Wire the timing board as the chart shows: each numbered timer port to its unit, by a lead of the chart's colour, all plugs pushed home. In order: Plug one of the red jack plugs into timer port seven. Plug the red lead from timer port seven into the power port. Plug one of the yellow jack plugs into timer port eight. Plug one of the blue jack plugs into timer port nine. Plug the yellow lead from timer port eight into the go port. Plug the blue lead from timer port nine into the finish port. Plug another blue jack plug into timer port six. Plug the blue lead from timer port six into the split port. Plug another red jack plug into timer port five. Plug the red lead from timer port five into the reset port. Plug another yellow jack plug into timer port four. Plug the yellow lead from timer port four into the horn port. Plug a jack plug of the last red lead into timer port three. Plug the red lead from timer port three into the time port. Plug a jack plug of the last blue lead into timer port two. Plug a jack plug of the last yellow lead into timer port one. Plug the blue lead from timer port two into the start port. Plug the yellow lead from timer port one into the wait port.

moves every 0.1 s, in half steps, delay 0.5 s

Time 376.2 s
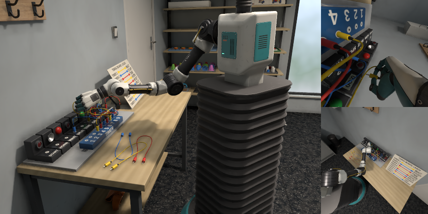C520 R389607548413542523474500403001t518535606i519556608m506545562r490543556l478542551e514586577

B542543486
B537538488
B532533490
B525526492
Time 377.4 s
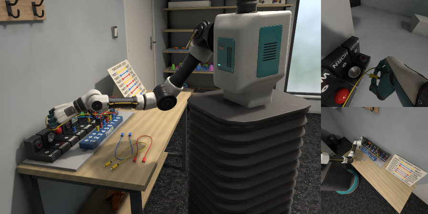C520 R375608508415543532465500406001t518535606i519556608m506545562r490543556l478542551e503586527

R503506500
R505510504
R505512504
R503512500
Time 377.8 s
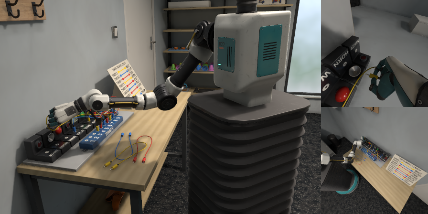C520 R376608508415543532465500406001t518535606i519556608m506545562r490543556l478542551e503586526

R503508498500498500500
R503502498
hold
hold
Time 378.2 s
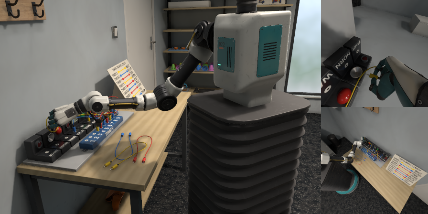C520 R376610509415543532465500406001t518535606i519556608m506545562r490543556l478542551e503587526

hold
R502510499497500502500
R503526498495500504500
R505544496492500503500
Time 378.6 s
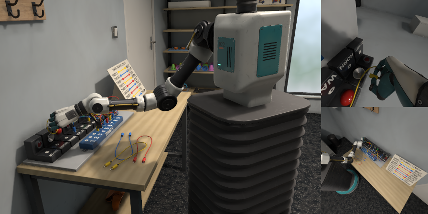C520 R376612509415543531466500406001t518535606i519556608m506545562r490543556l478542551e503587525

R503552498491500505500
R504544499
R504524499
R503508498498500501500
hold
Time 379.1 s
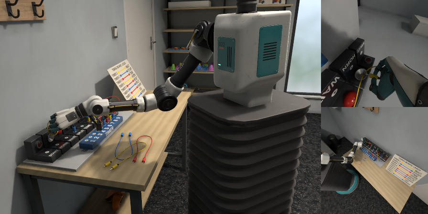C520 R376616509414542530466497406001t518535606i519556608m506545562r490543556l478542551e503587524

hold
hold
hold
hold
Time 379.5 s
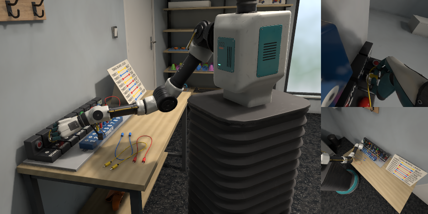C520 R376625509414542528466493406001t518535606i519556608m506545562r490543556l478542551e503587523

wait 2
R503496498
R503498498
R503502498
R503506498
R504506499
R504504499
hold
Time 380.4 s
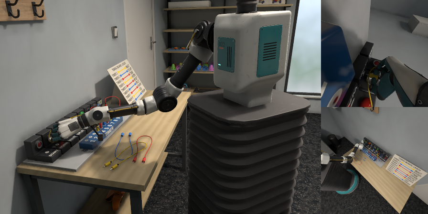C520 R376625508414542528466492406001t518535606i519556608m506545562r490543556l478542551e503587523

Rt501511495i501490495m500500501
Rt502513493i502488493
Rt503515492i503486492
R503498498t503518489i504483489
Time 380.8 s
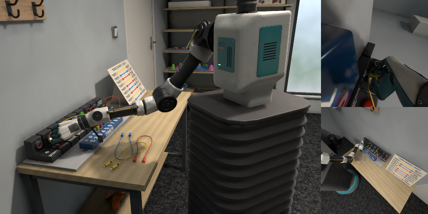C520 R376627508413541528466492406001t517535606i519556608m506545562r490543556l478542551e503587523

R504504499t504521487i505481487
R506510498t504522485i505480485
R508514501t504522486
R510520503
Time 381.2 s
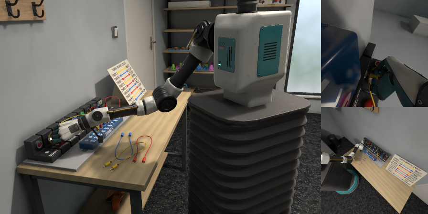C520 R376628508414542528466492406001t517535606i518556608m506545563r490543556l478542551e502587522

R510522503
R510526503
hold
hold
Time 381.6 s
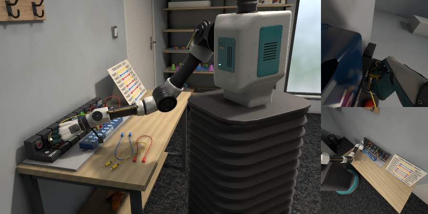C520 R376628508413541528466492406001t516535606i519556608m506545563r490543556l478542551e502587522

hold
R510518503
R511518504
R512518506
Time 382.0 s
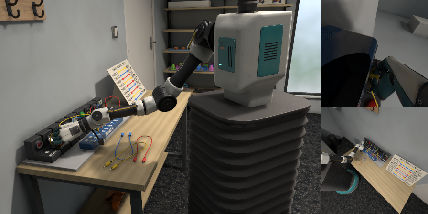C520 R376630508413540528466491406000t515536606i518557608m506545563r490543556l478542551e502586522

R512520506502500496500
R509520505
R508520504
R508522501
R510522500
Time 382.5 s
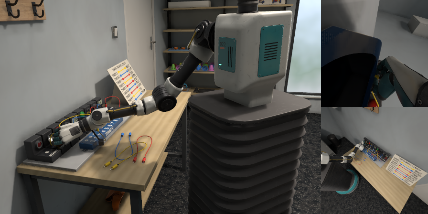C520 R376630508413540528466491406000t515536606i518557608m506545563r490543556l478542551e502586522

R513522500
R514522502
R512524503
R511524504
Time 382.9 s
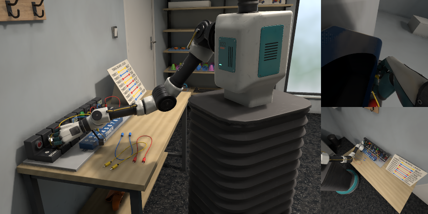C520 R376631509413541528466491406000t514536605i518557608m506545563r490543556l478542551e501586522

hold
hold
R510516503502500499500
R506508501500500500500
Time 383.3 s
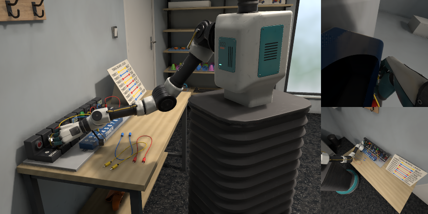C520 R376631508413540528466491406000t514536605i518557608m506545563r490543556l478542551e502586522

R504502499
R502496499
R502496499t505514492i503485490m500499502r500499502l500499501
Rt504503499i501498497m500498507r500498506l501498503
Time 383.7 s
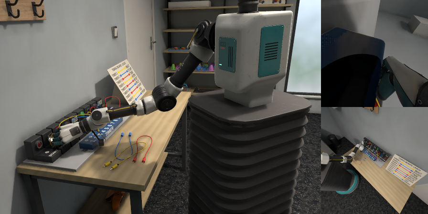C520 R376631509413540528466491406000t514537605i518557608m506545563r490543556l478542551e501586522

Rt503493502i499508500m500500508l501498507
R504498499t502492502i498509500m500500506r500498507l500499504
Rt502491502i498509500m500500505r500499505
Rt500496499i498506500m500500502r500499503l500500502
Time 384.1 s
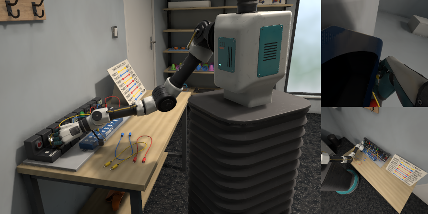C520 R376630509413541528466491406000t515536605i518557608m506545563r490543556l478542551e502587522

Rt500500499m500500502r500500502
R503492498m500500502
R506488498i500499501l500500501
R512480496i500498500
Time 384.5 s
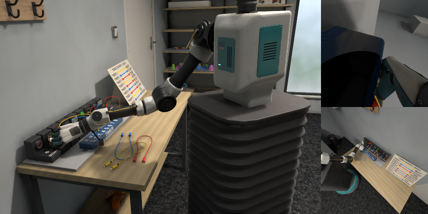C520 R376631509413541528466491406009t517530607i518564607m506544571r490540564l478540557e502587522

R521466494
R524452492i500498500
R524454492
R518464494
